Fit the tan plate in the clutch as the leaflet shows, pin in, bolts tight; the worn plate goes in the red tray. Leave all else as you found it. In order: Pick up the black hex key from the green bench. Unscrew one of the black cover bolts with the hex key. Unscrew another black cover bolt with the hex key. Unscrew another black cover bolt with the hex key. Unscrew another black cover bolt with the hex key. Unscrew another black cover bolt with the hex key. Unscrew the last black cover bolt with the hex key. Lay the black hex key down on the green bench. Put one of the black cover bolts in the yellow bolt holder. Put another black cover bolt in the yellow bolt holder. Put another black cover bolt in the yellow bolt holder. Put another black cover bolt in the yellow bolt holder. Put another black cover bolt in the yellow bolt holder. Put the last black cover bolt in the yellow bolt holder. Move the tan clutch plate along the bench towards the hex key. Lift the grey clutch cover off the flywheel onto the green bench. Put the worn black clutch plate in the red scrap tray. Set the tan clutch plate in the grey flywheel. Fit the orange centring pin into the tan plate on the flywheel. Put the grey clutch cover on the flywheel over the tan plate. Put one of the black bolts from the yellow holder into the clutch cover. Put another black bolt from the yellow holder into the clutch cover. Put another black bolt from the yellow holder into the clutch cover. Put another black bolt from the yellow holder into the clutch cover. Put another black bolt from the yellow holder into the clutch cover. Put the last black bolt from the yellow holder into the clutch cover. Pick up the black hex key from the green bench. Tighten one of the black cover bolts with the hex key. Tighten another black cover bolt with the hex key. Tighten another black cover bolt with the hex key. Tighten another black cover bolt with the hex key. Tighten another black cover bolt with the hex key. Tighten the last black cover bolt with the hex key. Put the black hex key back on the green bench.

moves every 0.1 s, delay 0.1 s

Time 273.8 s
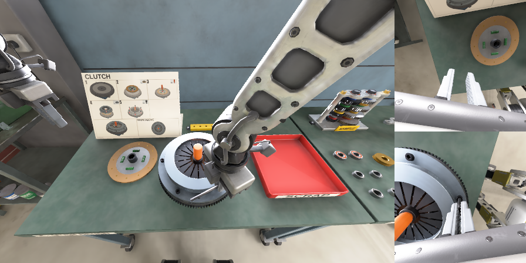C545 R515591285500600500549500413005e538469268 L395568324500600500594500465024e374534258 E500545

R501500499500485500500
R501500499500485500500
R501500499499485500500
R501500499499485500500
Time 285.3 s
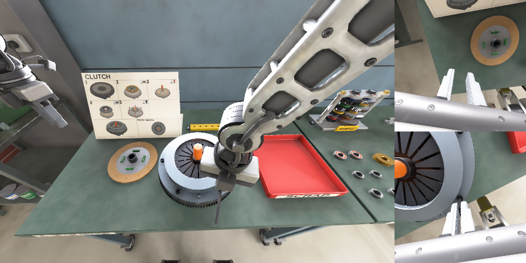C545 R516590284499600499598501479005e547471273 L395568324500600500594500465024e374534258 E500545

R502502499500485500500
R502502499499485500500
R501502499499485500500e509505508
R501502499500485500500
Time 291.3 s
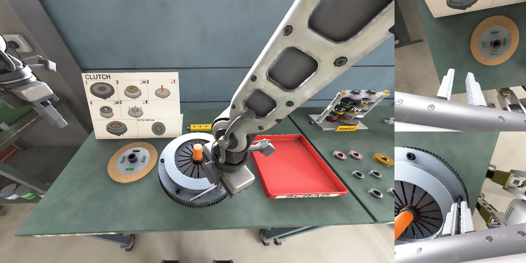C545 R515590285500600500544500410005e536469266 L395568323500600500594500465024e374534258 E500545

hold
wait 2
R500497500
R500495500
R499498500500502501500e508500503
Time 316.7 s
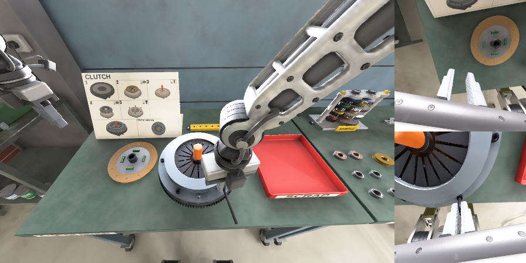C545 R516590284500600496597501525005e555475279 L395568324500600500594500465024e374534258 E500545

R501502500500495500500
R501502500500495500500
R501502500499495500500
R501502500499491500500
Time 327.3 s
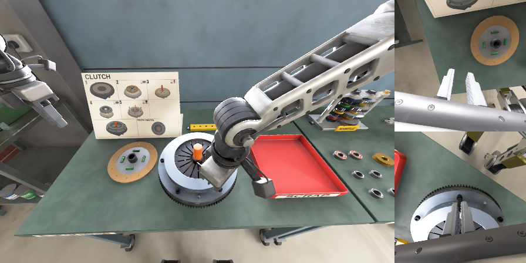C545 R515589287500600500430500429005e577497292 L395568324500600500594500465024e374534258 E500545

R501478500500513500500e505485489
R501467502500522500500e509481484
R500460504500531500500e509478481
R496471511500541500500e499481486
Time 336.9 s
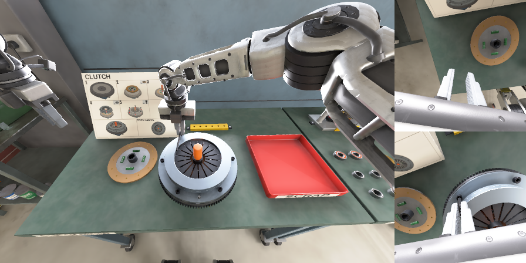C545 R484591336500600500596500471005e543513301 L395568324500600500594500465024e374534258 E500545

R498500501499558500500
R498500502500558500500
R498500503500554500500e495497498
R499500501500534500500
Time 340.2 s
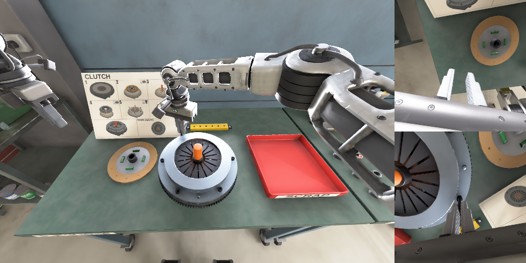C545 R485592339500600501402500517005e547526304 L395568324500600500594500465024e374534258 E500545

R496500498500443500500
R496500498500443501500
R497499497499447500500
R498497498499467500500
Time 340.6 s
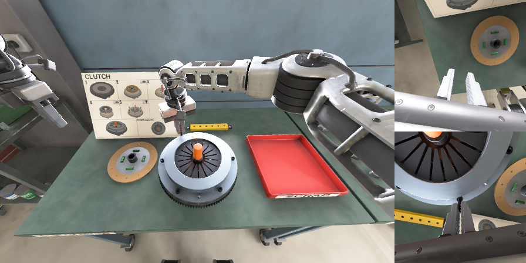C545 R484592339500600500422500437005e546528304 L395568324500600500594500465024e374534258 E500545

R499495499
R499494499500501501500e500493500
R500495500500512500500
R502497502500533500500
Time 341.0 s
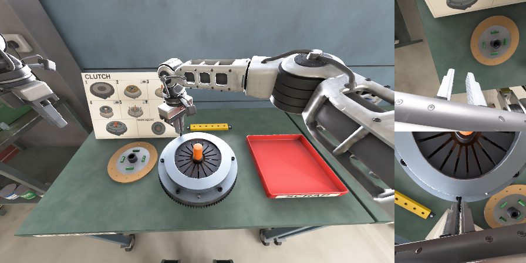C545 R483590339500600500433499426005e546526304 L395568324500600500594500465024e374534258 E500545

R503500502500551500500
R503500501500558500500
R503500500500558500500
R503500500500558500500
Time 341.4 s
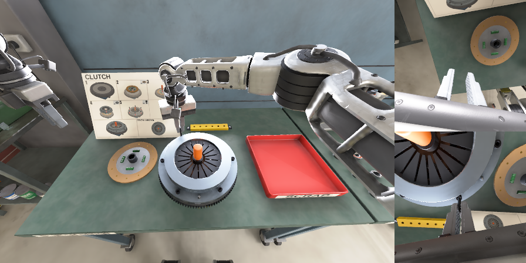C545 R484590339500600500402500481005e546525304 L395568324500600500594500465024e374534258 E500545

R503501500500559500500
R503501499500559500500
R503500498500558500500e500492500
R502500498500558500500
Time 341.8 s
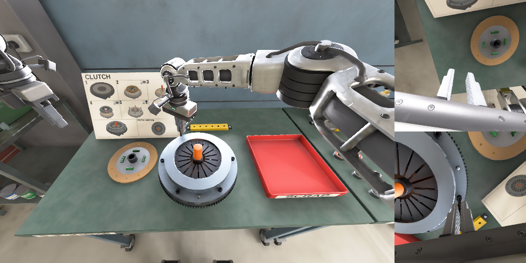C545 R486591339500600500430499572005e548522304 L395568324500600500594500465024e374534258 E500545

R501500497500559500500
R501500497500559500500
R500500497500558500500
R499501497500558500500
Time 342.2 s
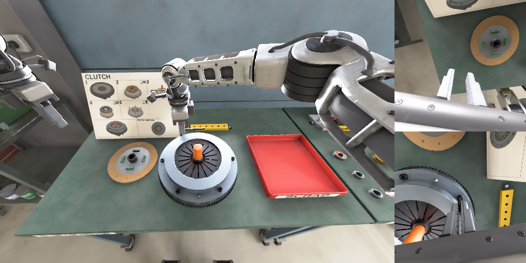C545 R486591338500600501511499599005e548520303 L395568324500600500594500465024e374534258 E500545

R498500497500558500500
R498500498500559500500
R498500498500559500500e494491498
R498500499500559500500
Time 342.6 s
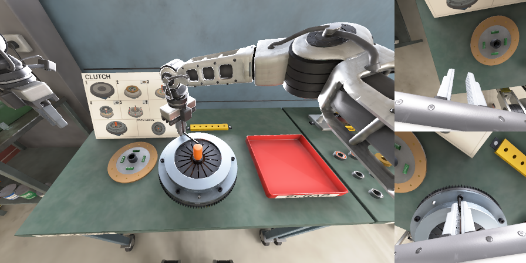C545 R485591337500600500584500554005e546517303 L395568324500600500594500465024e374534258 E500545

R497500499500558500500
R497501500500558500500
R497500501500559500500
R498500501499559500500
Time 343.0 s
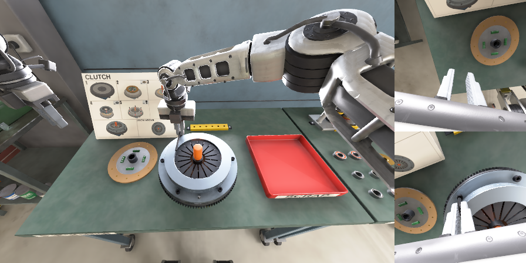C545 R484591336500600500598500481005e544515302 L395568324500600500594500465024e374535258 E500545

R498500502500558500500
R498500503500558500500e491492496
R499500502500549500500
R499500501500527500500
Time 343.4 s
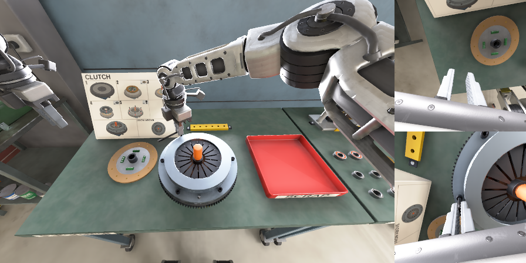C545 R483591337500600500539500408005e540511300 L395568323500600500594500465024e374534258 E500545

R500500500
hold
hold
R500501500500499500500
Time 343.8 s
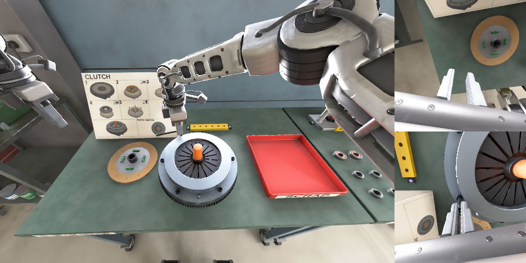C545 R483591337500600500525500403005e540511300 L395568324500600500594500465024e374534258 E500545

R500502500500497500500
R500503500500496500500
R500503500500495500500
R500503499500486500500
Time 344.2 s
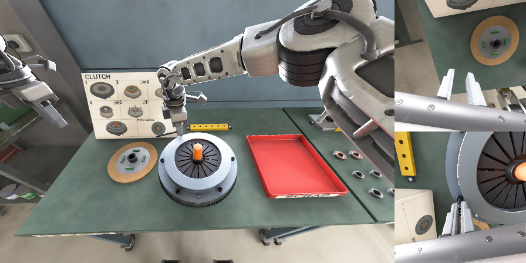C545 R483592337500600500530500405005e540512300 L395568324500600500594500465024e374534258 E500545

R501501498500466500500
R502500498500449500500
R502500498499443500500
R502500498500442500500
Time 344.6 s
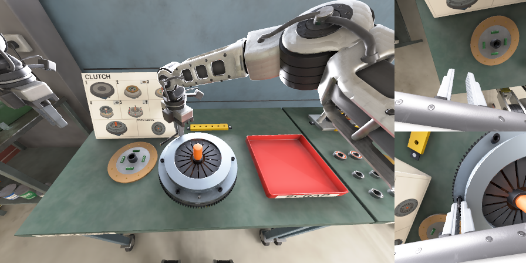C545 R484592337500600500583500444005e542515301 L395568324500600500594500465024e374534258 E500545

R503500499500442500500
R503500500500442500500
R502500500500442500500
R502500501500442500500
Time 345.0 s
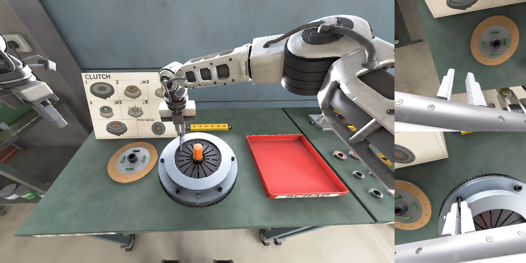C545 R485592336501600501596499528005e545518303 L395568324500600500594500465024e374534258 E500545

R502500502499442501500
R501500502499442501500e504504501
R501500502500442501500
R500500502501442500500
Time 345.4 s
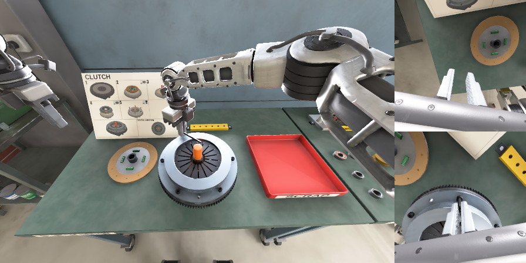C545 R486592337500600500540500592005e547520303 L395568324500600500594500465024e374535258 E500545

R499500503500442500500
R498500503500442500500
R498500502500442501500
R497500502500442501500
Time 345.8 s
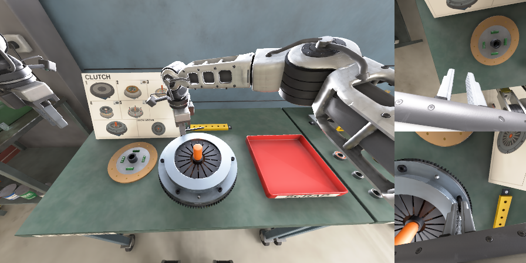C545 R486592338501600501465499594005e547522304 L395568324500600500594500465024e374534258 E500545

R497500502499442501500
R496500501499442501500
R496500500500442500500
R496500499500442500500
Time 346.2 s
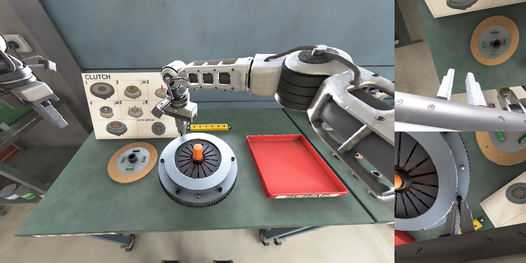C545 R485592339500600500403500523005e547526304 L395568323500600500594500465024e374534258 E500545

R496500499500442501500
R496500498499442501500e497502500
R496500498499442500500e496500499
R497499498500451500500
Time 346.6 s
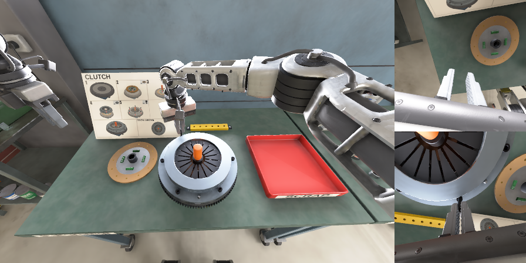C545 R484592339500600500420500440005e545527304 L395568323500600500594500465024e374534258 E500545

R498497498500475500500
R499494499
R500493499500502501500
R501495500500518500500
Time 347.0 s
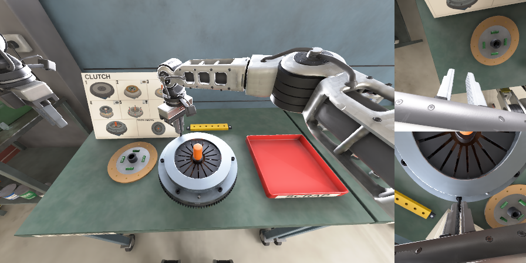C545 R484590339500600500434500425005e546526304 L395568324500600500594500465024e374534258 E500545

R502499502500540500500
R502501502500554500500
R503500501500558500500
R503500500500558500500
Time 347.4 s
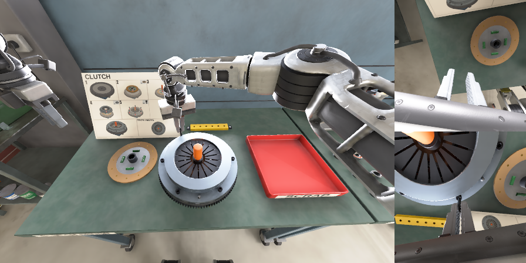C545 R484590339500600500401500487005e546525304 L395568324500600500594500465024e374534258 E500545

R503500500500558500500
R503500499500558500500
R503500499500559500500e502491499
R503500498500559500500
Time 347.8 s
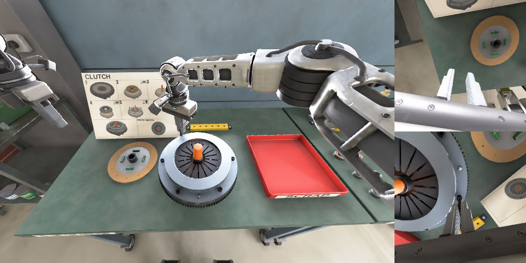C545 R486590339500600500427500568005e547522304 L395568324500600500594500465024e374534258 E500545

R502500497500558500500
R501501498500558500500
R500501497500559500500
R500500497500559500500
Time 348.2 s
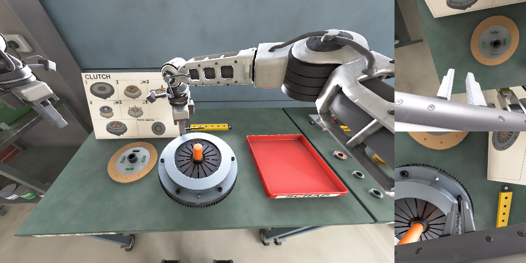C545 R486590338500600500507500600005e548520303 L395568324500600500594500465024e374534258 E500545

R499500497500558500500
R498500497500558500500
R498501498500559500500
R498500499500559500500
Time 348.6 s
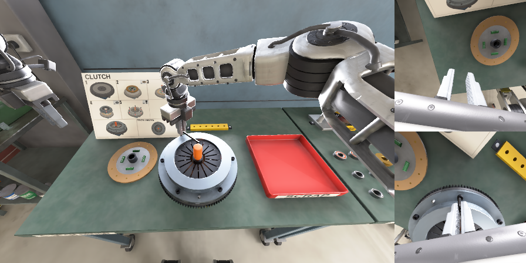C545 R486590337500600500581500558005e547518303 L395568324500600500594500465024e374534258 E500545

R498500499500558500500e493492498
R497500499500558500500
R497500500500559500500
R498500501499559500500
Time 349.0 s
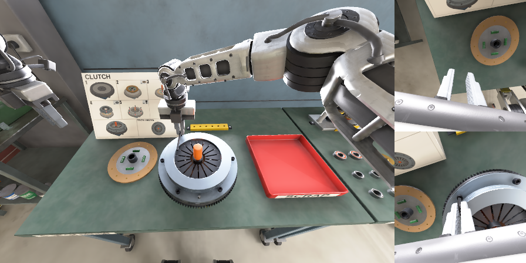C545 R484590336500600500596500474005e544514302 L395568324500600500594500465024e374534258 E500545

R498500502500558500500
R498500502500558499500
R498500502500558500500e490493497
R498501502500543500500
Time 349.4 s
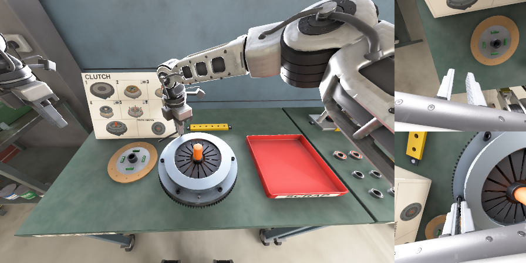C545 R483591337500600500541500409005e540512300 L395568324500600500594500465024e374534258 E500545

R500500501500520500500
hold
hold
hold
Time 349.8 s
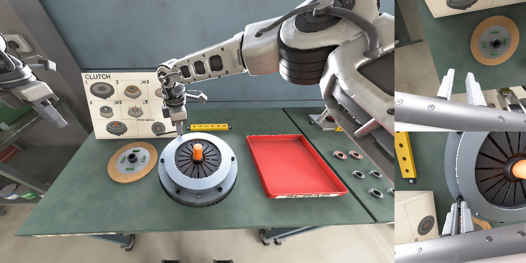C545 R483591337500600500525500403005e540511300 L395568324500600500594500465024e374534258 E500545

R499501500500498500500
R499503500500497500500
R500503500500495500500
R500503500500494500500
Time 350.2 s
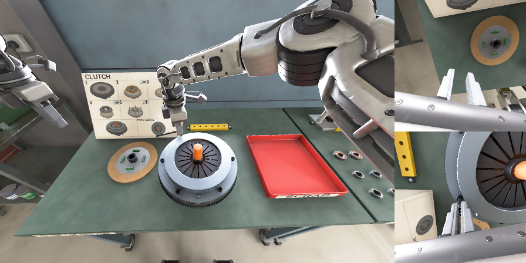C545 R483592337500600500529500404005e540512300 L395568324500600500594500465024e374534258 E500545

R500502499500481501500
R501500498500460501500
R502500498500446500500
R502500498500442500500
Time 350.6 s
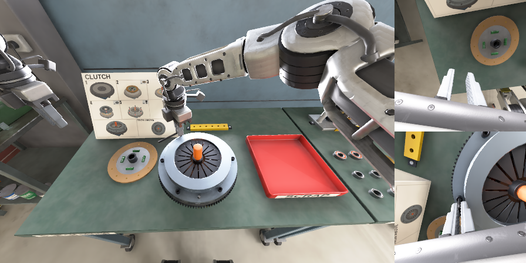C545 R484592337500600500565500424005e541513301 L395568324500600500594500465024e374534258 E500545

R502500498500442500500
R502500499500442500500
R502500500500442500500
R502500501500442501500e505504502
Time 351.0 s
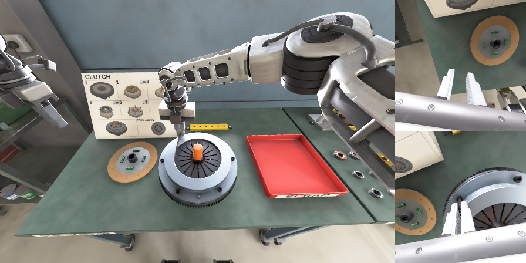C545 R485592336501600500599499513005e545517302 L395568324500600500594500465024e374534258 E500545

R502500501500442501500
R502500502500442500500
R501500502500442500500
R500500502500442501500
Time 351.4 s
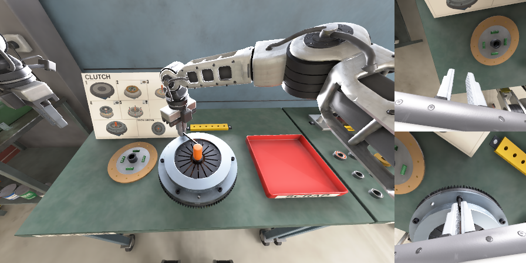C545 R486592337501600500554499584005e547519303 L395568324500600500594500465024e374534258 E500545

R500500503500442501500
R499500503500442500500
R498500503500442500500
R498500502500442501500
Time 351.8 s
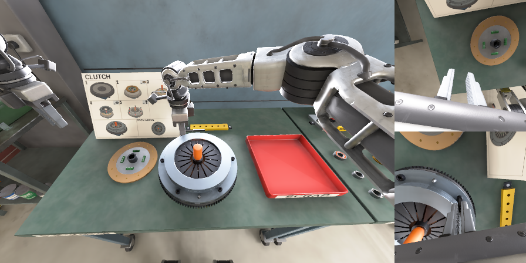C545 R486592338501600501470499595005e547523304 L395568324500600500594500465024e374534258 E500545

R497500502499442501500
R496500501499442500500e497502499
R496499501500442500500
R496499500500442501500
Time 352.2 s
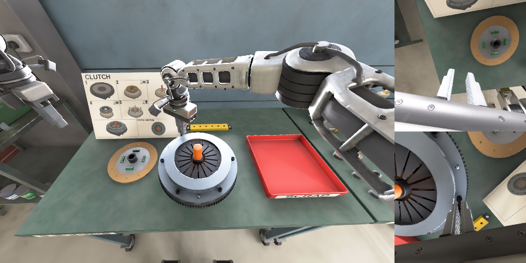C545 R485592339501600500407500538005e547524304 L395568323500600500594500465024e374534258 E500545

R496499499500442501500
R496499499500442500500
R496499498499442500500
R496499498499442500500
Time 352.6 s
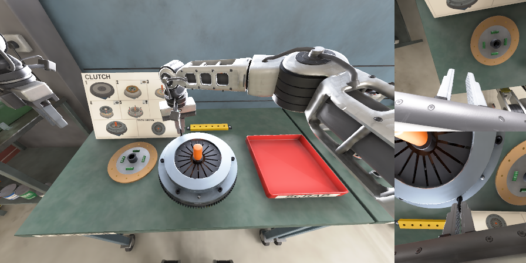C545 R484592339500600500412500453005e546527304 L395568323500600500594500465024e374534258 E500545

R497498498500457501500
R498496499
R499494499500498500500
R499494499500505500500
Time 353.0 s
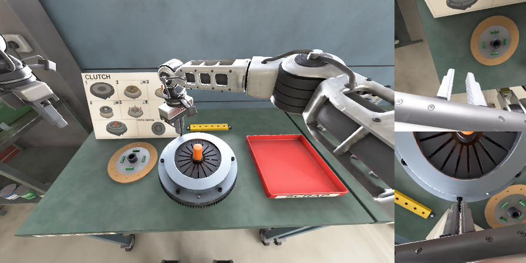C545 R483591339500600500435500424005e546527304 L395568324500600500594500465024e374534258 E500545

R501496501500524500500
R503499502500546500500
R504500502500556500500
R503500501500558500500e503493499
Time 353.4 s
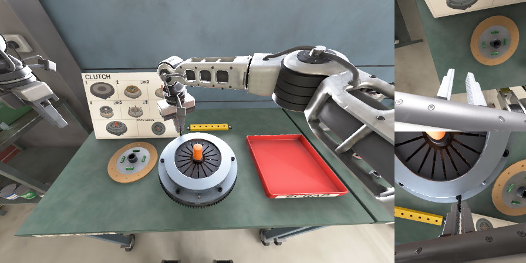C545 R484590339500600500404500472005e546525304 L395568324500600500594500465024e374534258 E500545

R503500500500558500500
R503501499500558500500
R503501499500559500500
R503500499500559500500
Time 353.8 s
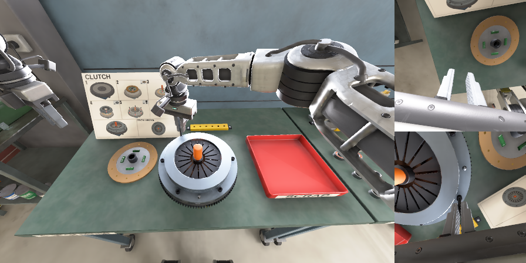C545 R485590339500600500417500556005e547523304 L395568324500600500594500465024e374534258 E500545

R502500498500558500500
R501500497500558500500
R501500497500559500500e499492499
R501500497500559500500
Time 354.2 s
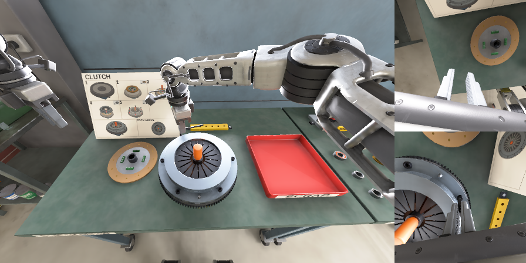C545 R486590338500600500491500600005e548520303 L395568324500600500594500465024e374534258 E500545

R499500497500558500500
R499500497500558500500
R498501498500559500500
R498501498500559500500e494491498
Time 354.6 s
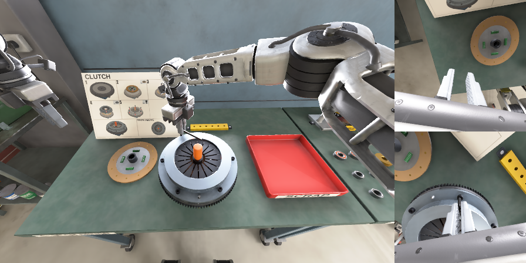C545 R486590337500600500571500570005e547518303 L395568324500600500594500465024e374534258 E500545

R498500499500558500500
R497500499500558500500
R497500500500559500500
R497500500500559500500
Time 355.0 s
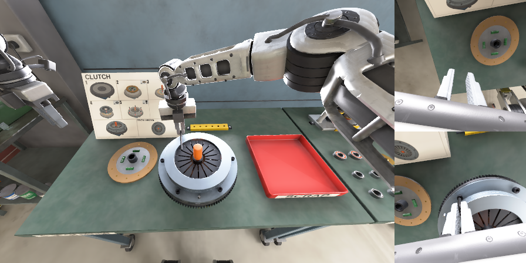C545 R485590336500600500600500500005e545515302 L395568324500600500594500465024e374534258 E500545

R497500500500558500500
R498500501500558500500
R498500503499559500500
R498500503499556500500
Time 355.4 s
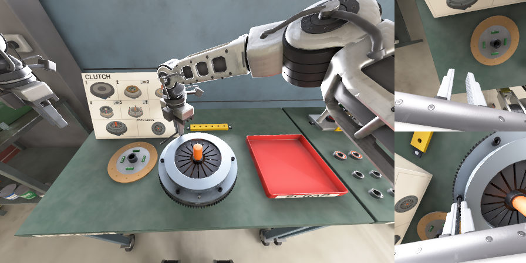C545 R483590337500600500554500416005e541512301 L395568324500600500594500465024e374534258 E500545

R499500502500536499500
hold
R500500500500502500500
hold
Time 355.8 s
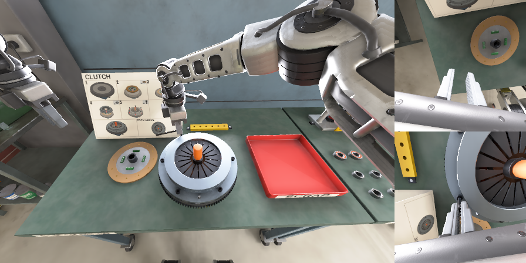C545 R483590338500600500525500403005e540511300 L395568324500600500594500465024e374534258 E500545

hold
R500502499500498500500
R500503499500497500500
R501504499500496500500
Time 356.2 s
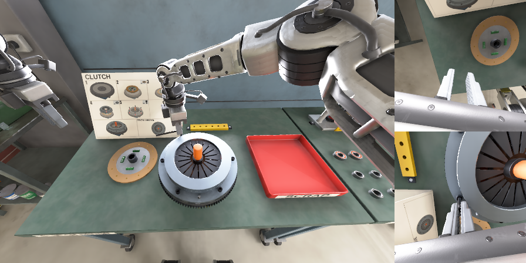C545 R483591337500600500527500404005e540512300 L395568324500600500594500465024e374534258 E500545

R501503499500492501500
R501502498500474500500
R501501498500454500500
R502500498499445500500e505505502
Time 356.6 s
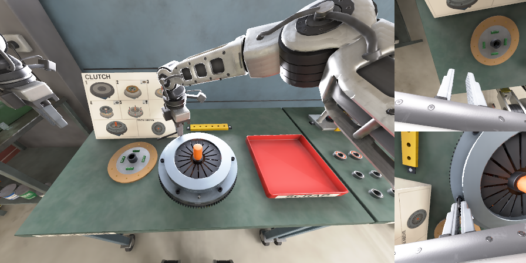C545 R483592337500600500553500415005e541512301 L395568324500600500594500465024e374534258 E500545

R502500498499443500500
R502500498500442500500
R503500499500442501500
R503500500500442501500
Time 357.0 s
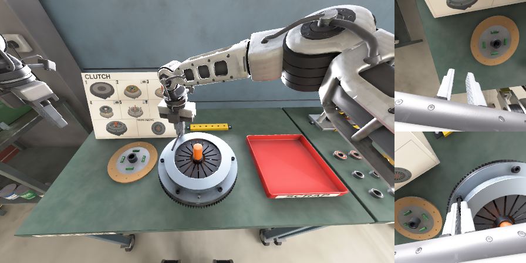C545 R485592336500600500599500486005e543515302 L395568324500600500594500465024e374534258 E500545

R502500500500442500500
R502500501500442500500
R502500501500442500500
R501500502500442500500
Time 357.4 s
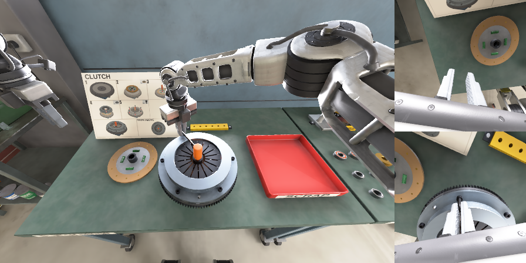C545 R486592337500600500566499575005e547519303 L395568324500600500594500465024e374534258 E500545

R500500502499442500500e502504500
R500500502499442500500
R499500502500442501500
R498500502500442501500
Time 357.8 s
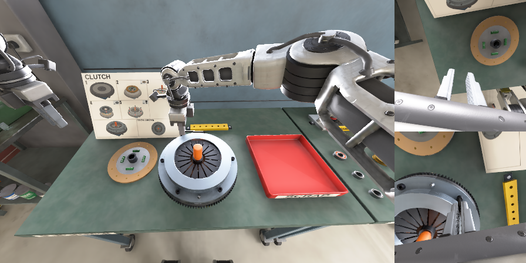C545 R486592338501600501485499599005e547521303 L395568324500600500594500465024e374534258 E500545

R498500502499442500500
R497500502499442500500
R497500501500442501500
R496500500500442501500
